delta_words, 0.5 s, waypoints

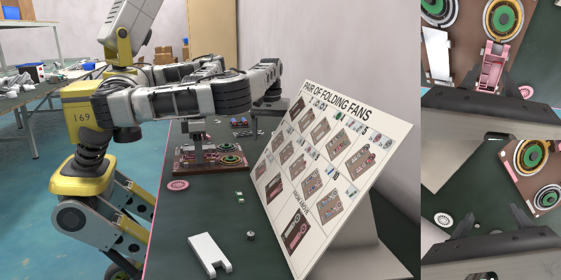R 166 333 947, 0 100 0, -93 0 36, 78. L -53 364 900, 0 100 0, 6 0 -100, 52. Base. Camera 1155, -2 33 94, 100 5 0

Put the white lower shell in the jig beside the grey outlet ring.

R right 35 away 40 cw 23 L right 20 up 30 away 30 cw 1 B501500500
